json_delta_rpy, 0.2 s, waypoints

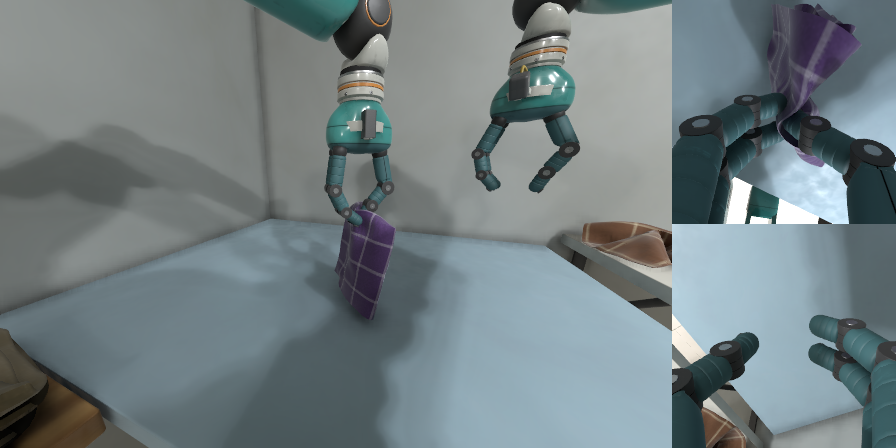R 519 -313 159, -1 -1 -100, 76 65 -1, 36, tips 0 -27 146, 12 26 147, -12 26 147. L 513 -69 113, 0 0 -100, 13 -99 0, 0, tips 0 7 144, 12 -6 146, -12 -5 145. Base. Head -5 15. Camera 195 -8 184, 96 -9 -26, -9 -100 0

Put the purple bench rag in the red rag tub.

{"right": {"position": {"x": 0.0, "y": 0.1, "z": -0.1}, "grip": 0.29, "thumb": {"thumb_x": 0.0, "thumb_y": -0.5, "thumb_z": -0.1}, "index": {"index_x": 0.0, "index_y": -0.3, "index_z": 0.0}, "middle": {"middle_x": 0.0, "middle_y": 0.1, "middle_z": -0.1}}, "left": {"position": {"x": -0.7, "y": 3.1, "z": 19.0}, "rotation": {"roll": 0.0, "pitch": 0.0, "yaw": 1.0}, "thumb": {"thumb_x": 0.0, "thumb_y": -24.5, "thumb_z": -14.8}, "index": {"index_x": 0.0, "index_y": 21.4, "index_z": -11.6}, "middle": {"middle_x": 0.0, "middle_y": 19.2, "middle_z": -10.6}}, "head": {"pan": -0.1, "tilt": 0.0}}
